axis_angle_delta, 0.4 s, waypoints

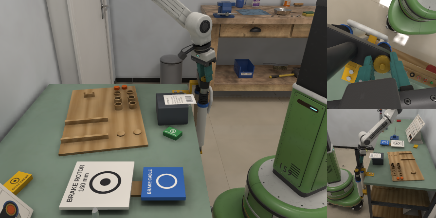R 238 -306 107, -24 -4 -97, -16 99 0, 30. Base. Camera 840 590 558, -36 -79 -49, -91 42 0

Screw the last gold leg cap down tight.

position: 0.0 0.0 -0.2; rotation: -0.73 0.45 0.51 0.3; gripper: 4.1
base: 0.0 0.0 0.0
